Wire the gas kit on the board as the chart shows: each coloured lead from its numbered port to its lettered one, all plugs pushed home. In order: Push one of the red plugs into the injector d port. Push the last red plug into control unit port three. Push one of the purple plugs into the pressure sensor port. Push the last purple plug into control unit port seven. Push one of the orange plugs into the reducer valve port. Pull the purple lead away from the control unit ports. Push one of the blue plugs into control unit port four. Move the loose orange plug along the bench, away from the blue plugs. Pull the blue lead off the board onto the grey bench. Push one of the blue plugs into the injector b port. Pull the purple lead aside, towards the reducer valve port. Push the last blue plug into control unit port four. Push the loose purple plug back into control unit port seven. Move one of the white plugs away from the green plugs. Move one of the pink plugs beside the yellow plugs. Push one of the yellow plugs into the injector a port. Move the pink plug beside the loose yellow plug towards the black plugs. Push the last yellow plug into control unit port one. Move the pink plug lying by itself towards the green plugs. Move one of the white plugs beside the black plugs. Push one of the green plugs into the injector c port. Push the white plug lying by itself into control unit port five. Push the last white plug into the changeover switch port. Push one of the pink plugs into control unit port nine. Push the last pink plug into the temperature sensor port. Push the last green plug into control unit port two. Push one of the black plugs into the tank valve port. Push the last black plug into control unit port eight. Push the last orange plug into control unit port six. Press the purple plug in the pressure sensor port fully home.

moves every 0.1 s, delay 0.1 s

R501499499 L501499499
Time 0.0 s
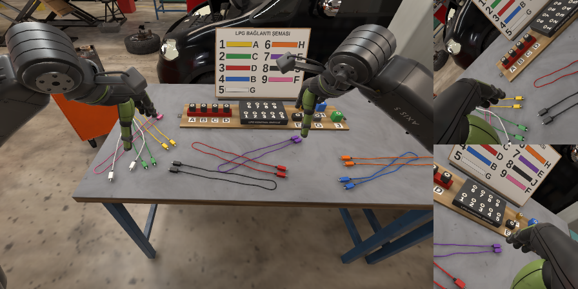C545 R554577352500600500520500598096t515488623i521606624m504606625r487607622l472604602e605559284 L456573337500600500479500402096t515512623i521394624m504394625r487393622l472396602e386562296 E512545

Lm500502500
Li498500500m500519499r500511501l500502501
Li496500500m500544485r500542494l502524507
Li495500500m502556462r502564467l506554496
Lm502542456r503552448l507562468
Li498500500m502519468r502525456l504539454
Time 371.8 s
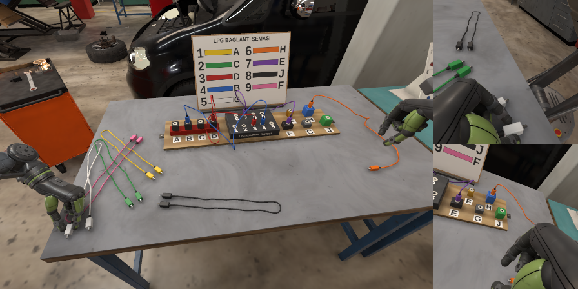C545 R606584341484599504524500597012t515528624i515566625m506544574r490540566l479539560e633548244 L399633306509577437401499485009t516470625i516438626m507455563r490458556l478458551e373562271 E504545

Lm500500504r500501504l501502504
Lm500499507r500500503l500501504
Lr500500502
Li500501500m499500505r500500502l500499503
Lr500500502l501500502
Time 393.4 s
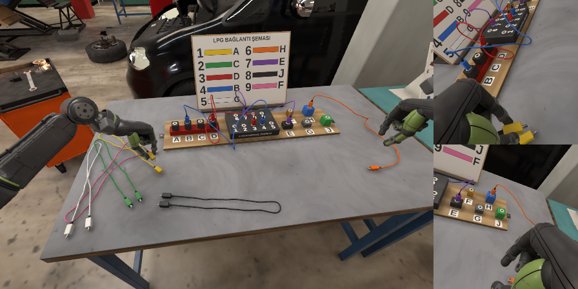C545 R606584341484599504524500597012t515528624i515566625m506544574r490540566l479539560e633548244 L447614356518597483432499427002t515466625i516443626m507456563r490458556l478458551e387583283 E504545

L507488511511504511500e506492512
L508490512511504511500e507493512
L508491513512505511500e508496511
L508493514512505511500e509497511
L508492514513504510500
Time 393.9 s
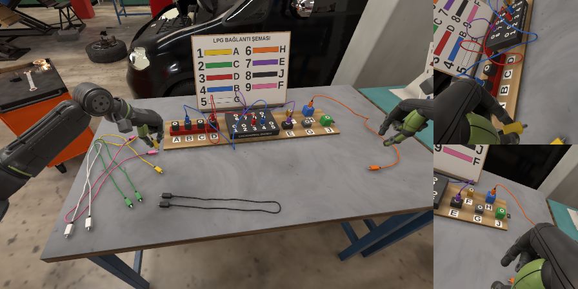C545 R606584341484599504524500597012t515528624i515566625m506544574r490540566l479539560e633548244 L450609364496600504426499433002t516466625i516443626m507456563r490458556l478458551e390580289 E504545

L508493514513504510500
L507493514513505510500
L508493515512505510500
L508493516513505510500
L509494517513505509500
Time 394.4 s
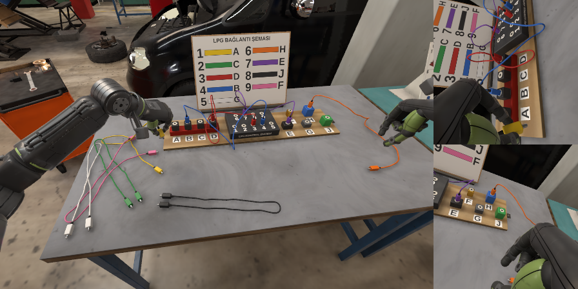C545 R606584341483599504524500597012t515528624i515566625m506544574r490540566l479539560e633548244 L454605373478594527421500439002t516466625i516443626m507456563r490458556l478458551e395579294 E504545

L508494518513505509500
L508494519513505509500
L508494519513506508500
L508494518513506508500
L506494517513505507500
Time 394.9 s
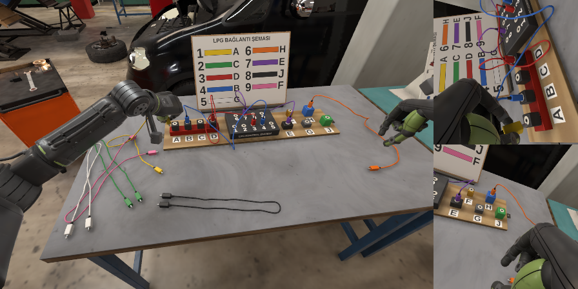C545 R606584341483599504524500597012t515528624i515566625m506544574r490540566l479539560e632548244 L459602385468579551415499447002t516466625i516443626m507456563r490458556l478458551e400579298 E504545

L507495515512505506500
L505497512510504505500
L503499510507503503500
L498509510505501500500
L494520512503500498500
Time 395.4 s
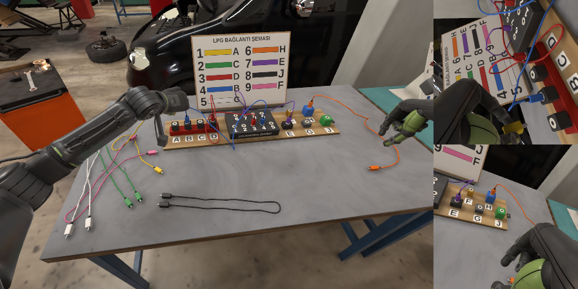C545 R606584341483599504524500597012t515528624i515566625m506544574r490540566l479539560e632548244 L462600394465564568411500454002t516466625i516443626m507456563r490458556l478458551e404580300 E504545

L492526513502500497500t501482494i503518493m500499500r500499500
L492525512502500497500t501484494i503516494
L495515506
L498504501
hold
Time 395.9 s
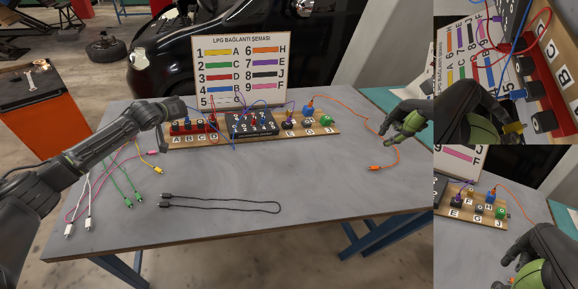C545 R606584341483599504524500597012t515528624i515566625m506544574r490540566l479539560e632548243 L459611400467563570411505454002t516466625i516443626m507455563r490457556l478458551e405586298 E504545

hold
hold
hold
L498498499
hold
hold
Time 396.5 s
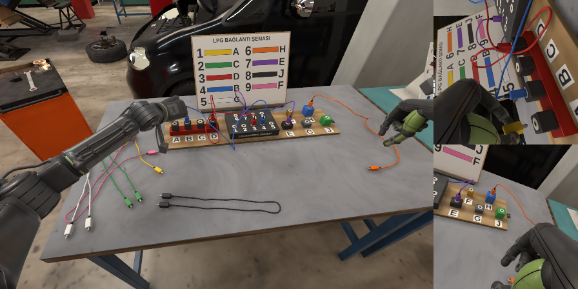C545 R606584341483599504524500597012t515528624i515566625m506544574r490540566l479539560e632548243 L459611400467563570411505454002t516466624i516443626m507455563r490457556l478458551e405586298 E504545

hold
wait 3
L500503499499500502500
L500507498498500503500
L500506498499500502500
L499504499500500501500
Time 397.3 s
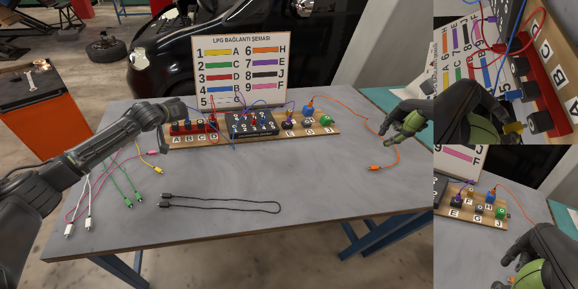C545 R606584341483599504524500597012t515528624i515566625m506544574r490540566l479539560e632548244 L459613400465563569411502454002t516466624i516443626m507455563r490457556l478458551e406586299 E504545

L499504499
L499504499
hold
Lt501483495i502518493
Lt502480493i503521491
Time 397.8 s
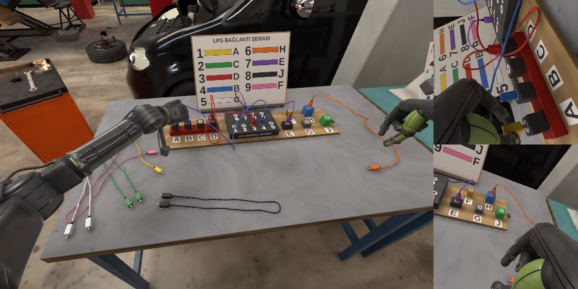C545 R606584341483599504524500597012t515528624i515566625m506544574r490540566l479539560e632548244 L459615400465563570411501454002t516466624i516443626m507455563r490457556l478458551e406586299 E504545

Lt503477491i505524489
Lt504472489i505528487
L497502499t504470487i503531484
L497503498t504472488i505529486
L496504498t505470487i506530485
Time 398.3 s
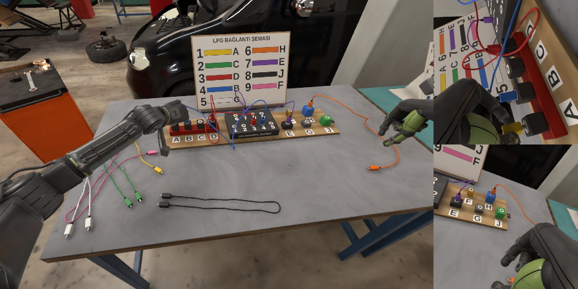C545 R605584341483599504524500597012t515528624i515566625m506544574r490540566l479539560e632548244 L459615400465563570411501454002t515465624i516443626m507455563r490457556l478458551e406587298 E504545

L496505499t505469486i506532483
hold
hold
hold
L496505499
L496506499
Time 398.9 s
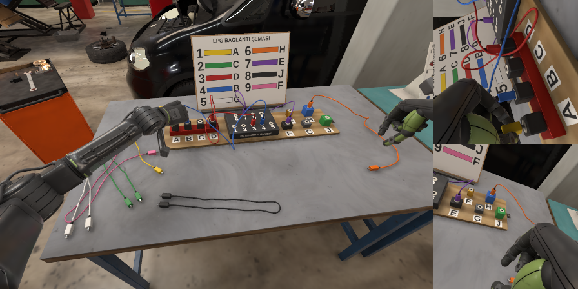C545 R605584341483599504524500597012t515528624i515566625m506544574r490540566l479539560e632548244 L459615400465563570411502454001t515465624i516443626m507455563r490457556l478458551e406587298 E504545

L495507499
L495507499
L495507499
hold
hold
L495508499
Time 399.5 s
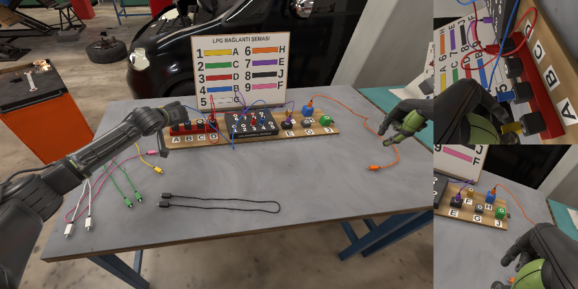C545 R605584342483599504524500597012t515528624i515566625m506544574r490540566l479539560e632548244 L459616400466562570411502454001t514465624i516443626m507455563r490457556l478458551e406587298 E504545

L494510499t507470486
L494511499
L495511499
hold
hold
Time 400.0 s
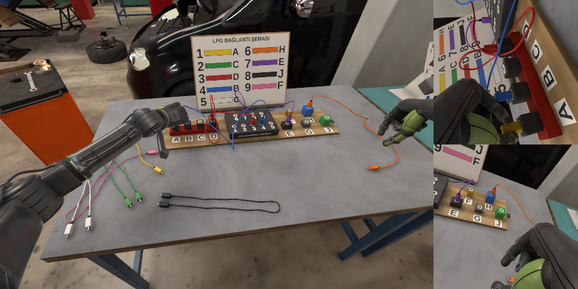C545 R605584342483599504524500597012t515528624i515566625m506544574r490540566l479539560e632548245 L459617400466562570411502455001t515464624i516442626m507455563r490457556l478458551e406588298 E504545

hold
L497504500
L499500500
L499499500
L499498499
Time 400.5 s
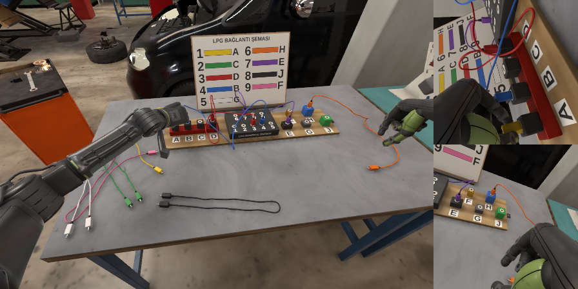C545 R605584342483599504524500597012t515528624i515566625m506544574r490540566l479539560e632548244 L459617400465563570411502454001t516465624i516443626m507455563r490457556l478458551e406587298 E504545

hold
hold
Lt503479492i504523490
Lt501493498i501508498
Lt500501500i500499500
Lt500503500i499497500
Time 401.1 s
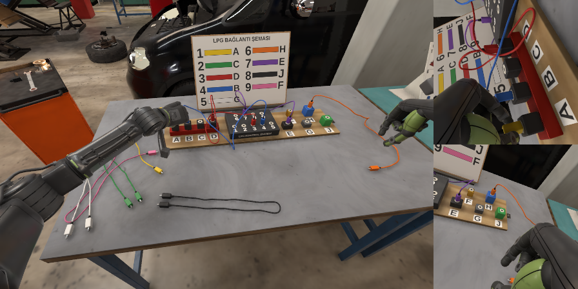C545 R605584341483599504524500597012t515528624i515566625m506544574r490540566l479539560e632548244 L459616400465563569411501454003t516466624i516442626m507455563r490457556l478458551e406587298 E504545

Lt500505499i499496499
Lt500508500i499492499m500502503r500501502l500500503
L499499499t499505500i499493499m500501503r500502506l500501503
Lt499502501i500496500m500501507r500501504l501502506
L499498498t499499500i500501500m500500504l500501504
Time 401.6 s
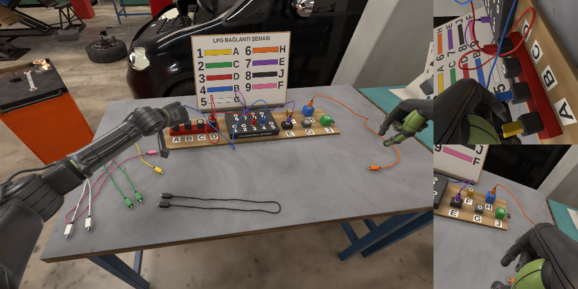C545 R606584341483599504524500597012t515528624i515566625m506544574r490540566l479539560e632548244 L459617400465563569411501454014t516473624i515433625m507456566r490459560l478459554e406587298 E504545

L501495495i500501500r500500502l500500503
L503491491m499500502l500500502
L506485485r500500502
L508480482m500500502r500500502
L509474482m500500502r500500502l501500501
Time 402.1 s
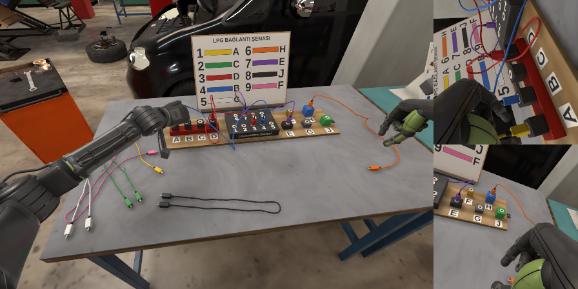C545 R606584341483599504524500597012t515528624i515566625m506544574r490540566l479539560e632548243 L461612395465563569411501454012t515472624i515434625m506457570r490459563l478460558e405587297 E504545

L507471484m500500502r500500502
L504474490m500500502
L500479496m500500502r500501501l500501501e498488505
L498479499497498498500m500500502r500501501
L497479499494495497500
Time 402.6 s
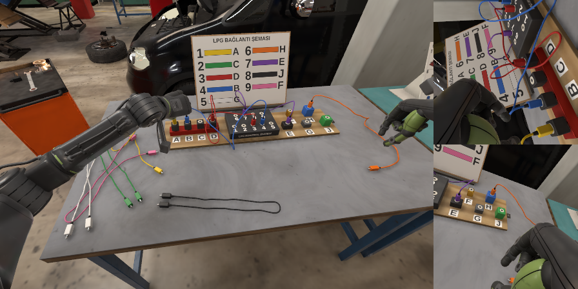C545 R606584341483599504524500597012t515528624i515566625m506544574r490540566l479539560e632548244 L464599390465563569411501454012t515472624i515434625m506457573r490459565l479461559e403583298 E504545

L494486498491491495500
L490496497488488492500
L487503495488487491500
L485505495488488491500
L485505494488488491500
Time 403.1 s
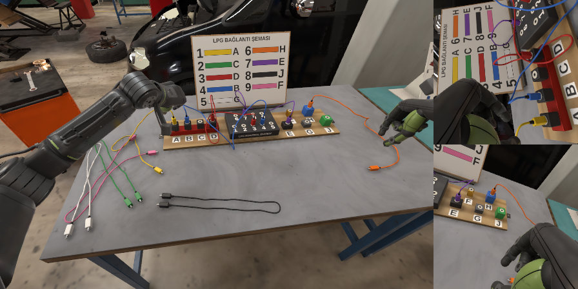C545 R605584341483599504524500597012t515528624i515566625m506544574r490540566l479539560e632548244 L459596388463579548422501438012t515472624i515434625m506457574r490460566l478461560e404579301 E504545

L485504495489488490500
L485505495490488489500
L484506494490487489500
L484506494491487489500
L483506494491488488500
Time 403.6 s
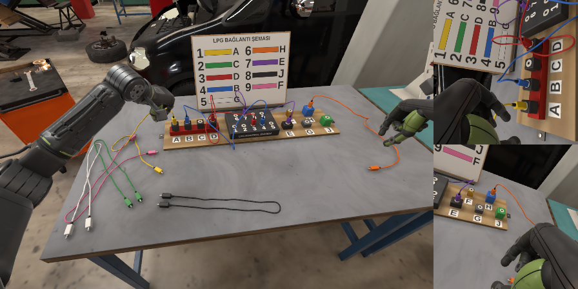C545 R606584341483599504524500597012t515528624i515566625m506544574r490540566l479539560e632548243 L452600384472593523439501421012t515472624i515434625m506457574r490460566l478461560e404579300 E504545

L483506494492488488500
L484506494493488488500
L484506494493488487500
L483506494493488486500
L483506493494488486500
